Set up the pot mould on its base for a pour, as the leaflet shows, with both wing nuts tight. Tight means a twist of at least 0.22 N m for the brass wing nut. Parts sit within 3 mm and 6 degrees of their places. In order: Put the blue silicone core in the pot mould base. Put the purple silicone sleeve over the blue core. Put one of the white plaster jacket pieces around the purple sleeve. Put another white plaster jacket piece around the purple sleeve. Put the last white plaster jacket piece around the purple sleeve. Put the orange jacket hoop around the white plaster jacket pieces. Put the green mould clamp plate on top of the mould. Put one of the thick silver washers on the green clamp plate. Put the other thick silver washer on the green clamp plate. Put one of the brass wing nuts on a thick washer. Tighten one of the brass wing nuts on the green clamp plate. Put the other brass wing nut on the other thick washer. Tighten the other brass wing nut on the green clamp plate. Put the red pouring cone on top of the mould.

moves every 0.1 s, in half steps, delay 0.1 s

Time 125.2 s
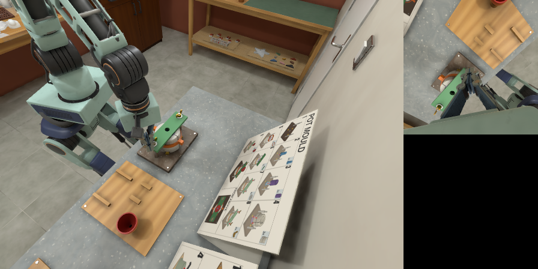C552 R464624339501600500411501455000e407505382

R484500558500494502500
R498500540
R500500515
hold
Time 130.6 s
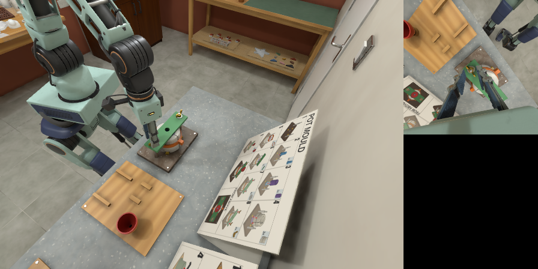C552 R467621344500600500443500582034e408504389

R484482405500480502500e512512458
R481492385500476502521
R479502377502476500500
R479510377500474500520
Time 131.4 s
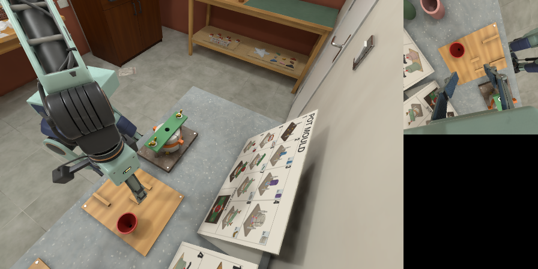C552 R459620299499600501420499559076e416514365

R491558438498486499500
R497548472
R500526494
R500510500498500500500
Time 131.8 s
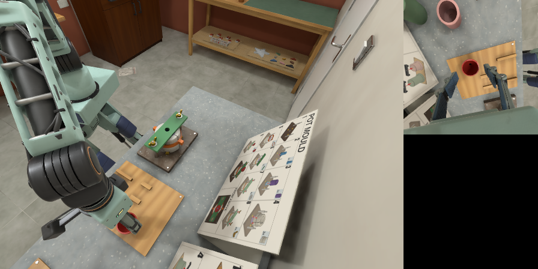C552 R457631284500600501414499551076e419523353

hold
hold
R500512500
R500528500498500499500
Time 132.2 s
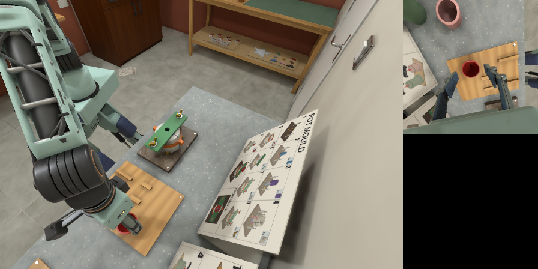C552 R457633284500600500414499551076e419523353

R500534500
R500530502500500500473
R500520502
R500510500
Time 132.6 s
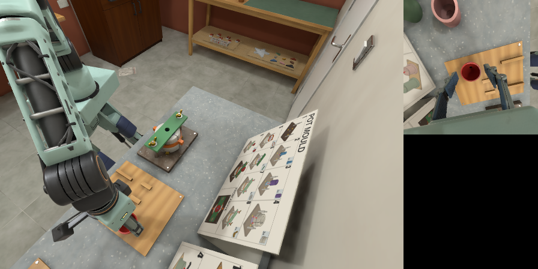C552 R457639284500600500414500551073e420525351

hold
hold
hold
R500480500500500500494
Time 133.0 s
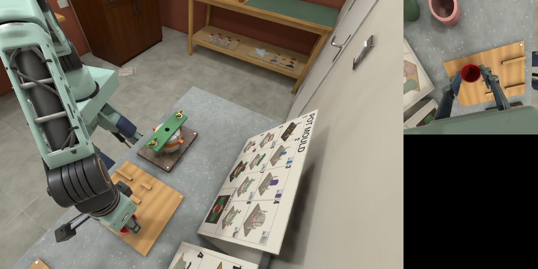C552 R457640284500600500414500551053e420526351

R500454502
R504426516
R508410533500498500500e475458541
R515410560
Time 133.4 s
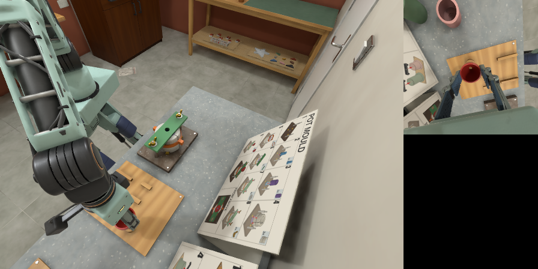C552 R457629286500600499414500550052e419522355

R520420581500498500500
R524438597
R526448605502496501500
R528460611
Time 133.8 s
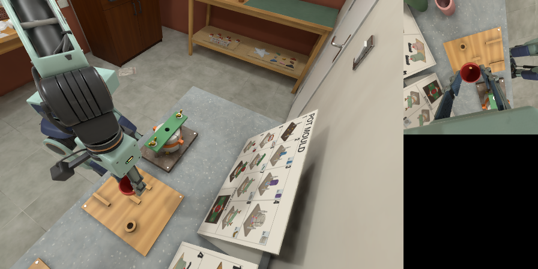C552 R462612305501600498413501549052e413511369

R529470614502496501500
R529478614
R529484616502498500500
R529494616502496500500
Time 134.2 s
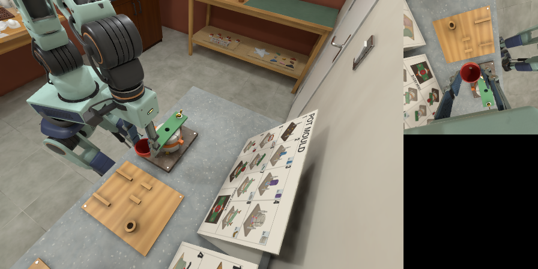C552 R469606330500600499412501547052e407505383

R529504614
R529518608500498502500
R526530597500498502500
R517536568502498500500
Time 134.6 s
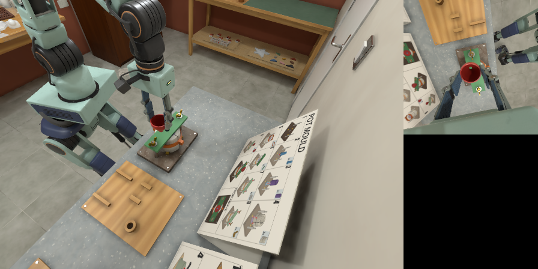C552 R475608354499600498411500545052e404502392

R509536537
R503522514
R501508504
hold
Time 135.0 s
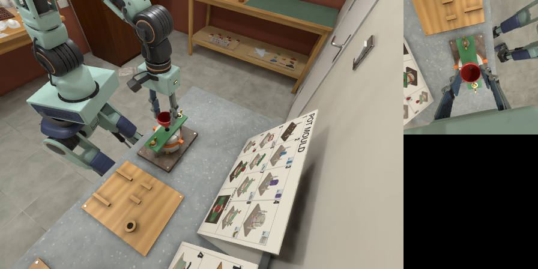C552 R477614362500600499410500544052e405502393

hold
R501512498
R501522498
R500524500
R500520500
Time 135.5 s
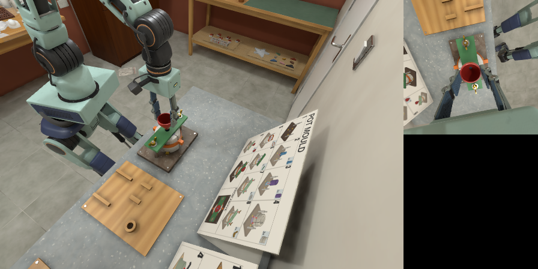C552 R477617362500600500410500544052e407503392

R500518500
R500518498500500502500
hold
R500502500500500500500
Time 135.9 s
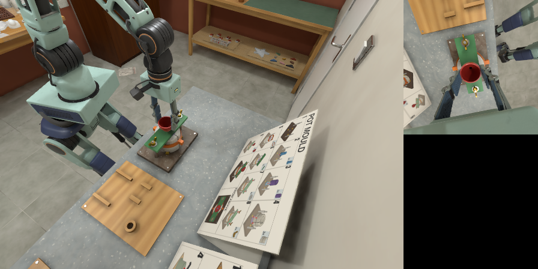C552 R477621362500600500410500544052e409504391

hold
hold
R500500500500500500515
hold
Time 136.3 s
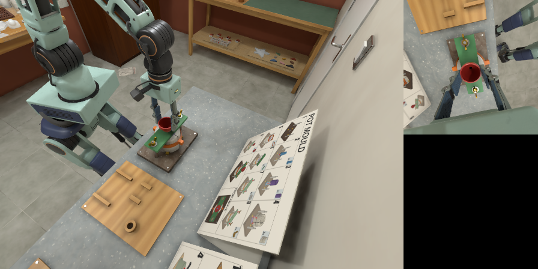C552 R477621362500600500410500544052e409504391

hold
hold
hold
hold
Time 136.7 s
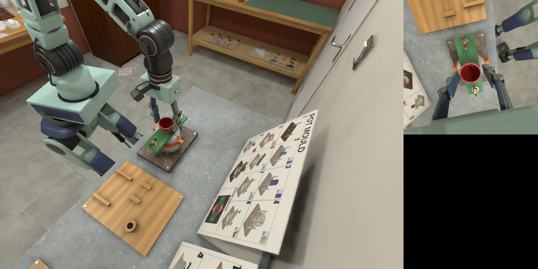C552 R477621362500600500410500544068e409504391

R500484500
R500464498
R499442496
R498426490500500500510
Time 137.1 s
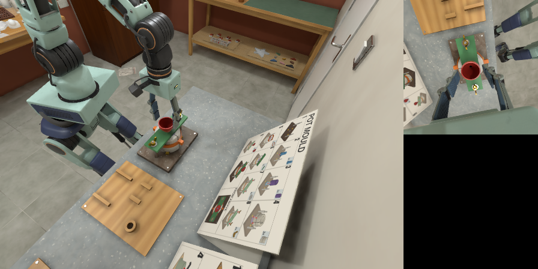C552 R477617362500600500410500544068e407503392

R499426482
R499434471500500502531
R495442454
R488448443
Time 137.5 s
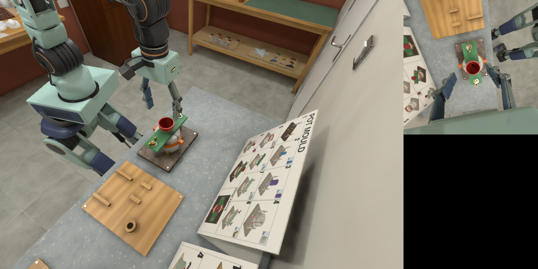C552 R476600357500600500410500544092e402502394

R482466453500500500500
R483484471
R491496488
R497500497
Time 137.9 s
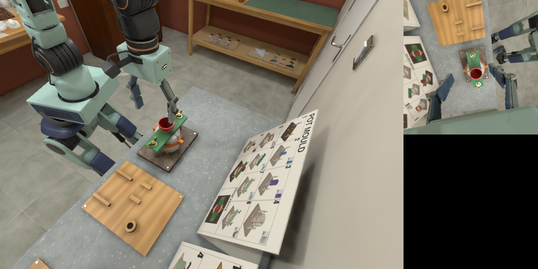C552 R473594348500600500410500544100e401502393

hold
R500500500
hold
hold
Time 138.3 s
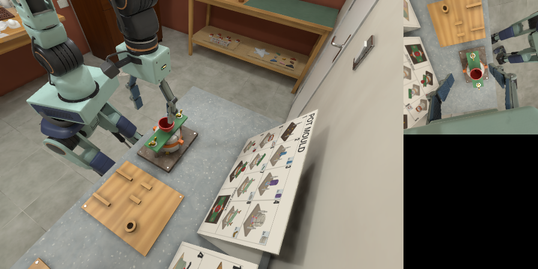C552 R473594348500600500410500544100e401502393

hold
hold
hold
hold
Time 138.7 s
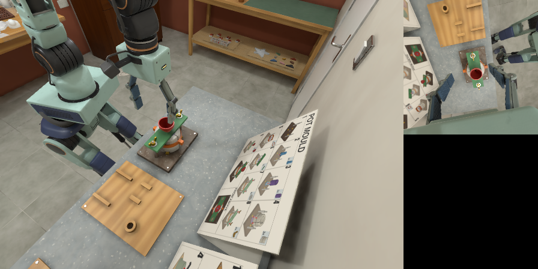C552 R473594348500600500410500544100e401502393

done
